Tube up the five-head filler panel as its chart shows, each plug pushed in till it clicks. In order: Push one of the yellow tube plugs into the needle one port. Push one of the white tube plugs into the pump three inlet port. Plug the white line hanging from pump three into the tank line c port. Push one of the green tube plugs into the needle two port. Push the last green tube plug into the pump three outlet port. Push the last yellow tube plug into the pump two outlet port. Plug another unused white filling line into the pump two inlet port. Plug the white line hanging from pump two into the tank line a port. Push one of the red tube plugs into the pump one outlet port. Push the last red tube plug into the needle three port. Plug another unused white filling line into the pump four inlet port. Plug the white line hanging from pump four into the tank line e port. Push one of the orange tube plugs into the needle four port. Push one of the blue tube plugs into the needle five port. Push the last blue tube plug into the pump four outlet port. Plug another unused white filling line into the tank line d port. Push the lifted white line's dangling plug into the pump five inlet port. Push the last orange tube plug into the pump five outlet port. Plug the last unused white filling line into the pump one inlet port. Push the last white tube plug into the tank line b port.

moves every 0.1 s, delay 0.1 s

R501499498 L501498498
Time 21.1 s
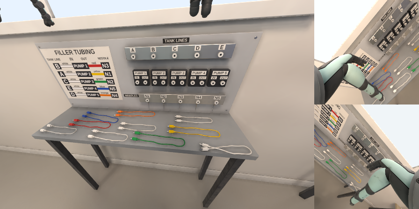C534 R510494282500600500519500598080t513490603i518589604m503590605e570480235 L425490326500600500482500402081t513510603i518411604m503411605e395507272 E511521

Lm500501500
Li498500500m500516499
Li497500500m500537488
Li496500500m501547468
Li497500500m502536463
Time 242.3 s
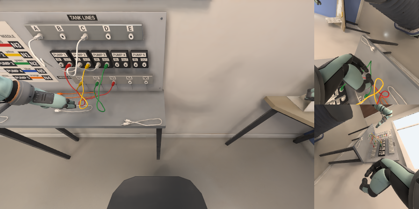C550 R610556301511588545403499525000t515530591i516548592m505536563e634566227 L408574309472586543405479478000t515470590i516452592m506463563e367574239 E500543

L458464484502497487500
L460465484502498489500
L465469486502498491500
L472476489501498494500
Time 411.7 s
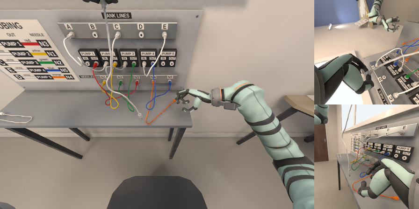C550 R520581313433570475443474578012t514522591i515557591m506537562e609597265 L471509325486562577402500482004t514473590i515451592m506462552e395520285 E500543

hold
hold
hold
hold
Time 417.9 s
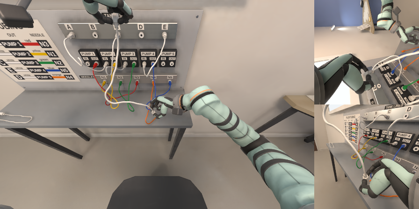C550 R499588312449583478446490584003t515527590i515549592m506537553e595592283 L475519328495572570401506487004t514473590i515451592m506462552e395529288 E500543

R536481514516482485500e521469507 L504511509493504496500
R533482518518482486500e515476504 L503510510493504496500
R528483523519482488500 L503509511493504496500
R521485527519483489500 L502509512493504496500
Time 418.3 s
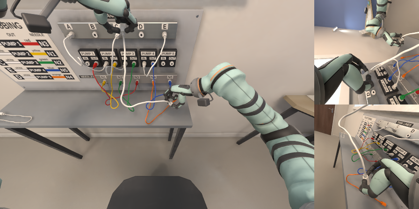C550 R515581320473596491424485563003t515527590i515549592m506537553e602581285 L477525332504579561401511493004t514473590i515451592m506462552e396535291 E500543

R511488533520483491500 L502508513493504497500
R502490538521483493500 L501506514494504497500
R493492540522484495500e473508515 L501506514495503497500t500493497i502507496m500500501
R488495541523485496500e468511514 L501505513495502498500t499494497i501507497
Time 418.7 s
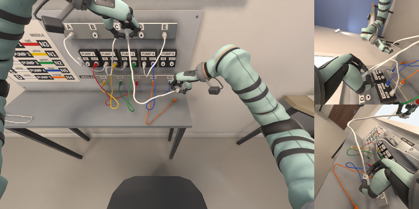C550 R519577336484598515409480535003t515527590i515549592m506537553e595581291 L478529338512585552401516497004t514473590i515451592m506462552e399540294 E500543

R487496544523485498500e468510512 L500503509497502499500
R489496545521486500500e468507511 L500501505499501499500
R491497545518490501500e470503511 L501500502t501494497
R491498542514493501500e472498512 L501499501500500500500
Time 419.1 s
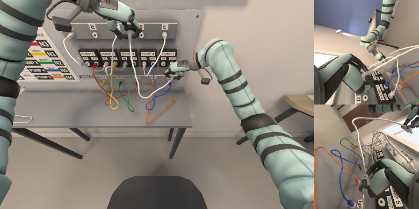C550 R514575357480589540403475507003t515527590i515549592m506537553e582583295 L479531342515587548402517499004t512473590i515451593m506462553e400541295 E500543

R487499532508496500500e474495511
R482499520 Lt501494498
R485498508
R491498501
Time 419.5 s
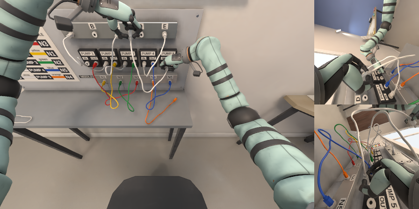C550 R508575370477585547403474499003t515527590i515549592m506537553e573580299 L479531342515587547402517499004t513473590i515451593m506462553e401541294 E500543

R496498499 L501498498500501500500
hold
L501499499
hold
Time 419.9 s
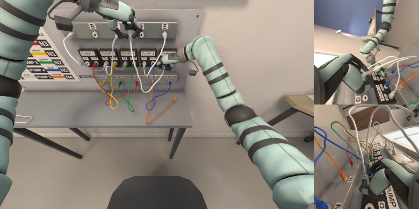C550 R506575370477585548403474499003t514527590i515549592m506537553e572580300 L479531343515587547402517500004t513473590i515451593m506462553e401541295 E500543

hold
hold
hold
hold
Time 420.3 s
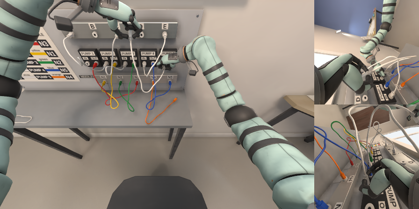C550 R506575370477585548403474499003t514527590i515549591m506537553e572580300 L479531343515587547402517500004t513473590i515451593m506462553e401541295 E500543

L501499498
hold
L500498498
hold
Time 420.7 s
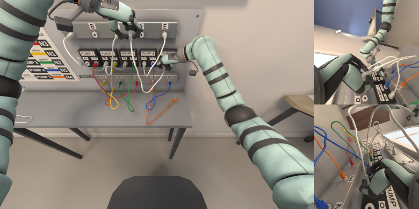C550 R506575370477585548403474499003t514527590i515548591m506537553e572580300 L479531342515587547402517500004t513473590i515451593m506462553e401541295 E500543

R501497499
R502495501
R502495503
R501497504
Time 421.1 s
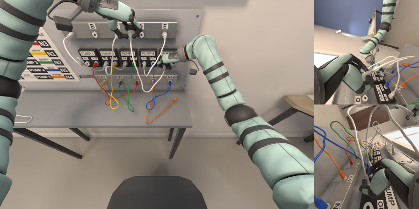C550 R507574371477585548403474499003t514527590i515548591m506537553e572579300 L479531342515587547402517500004t513473590i515451593m506462553e401541295 E500543

R500499503
R500499503
R500498502500501501500
R499499501500503501500
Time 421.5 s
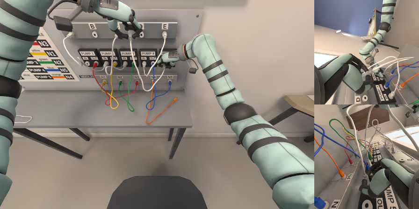C550 R506574373477585548404474500003t514527590i515548591m506537553e571578301 L479531342515587547402517500004t513473590i515451593m506462553e401541295 E500543

R499500501500504500500
R499500501499504500500
R499500502499503500500
R500500502
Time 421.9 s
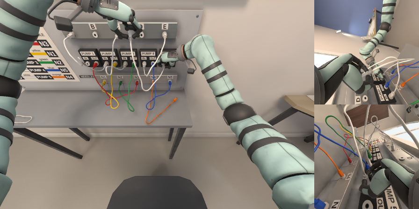C550 R506574374479585548404474505003t514527590i516548591m506537553e571578301 L479531342515587547402517500004t513473590i515451593m506462553e401541295 E500543

R500500502500501500500
hold
hold
hold
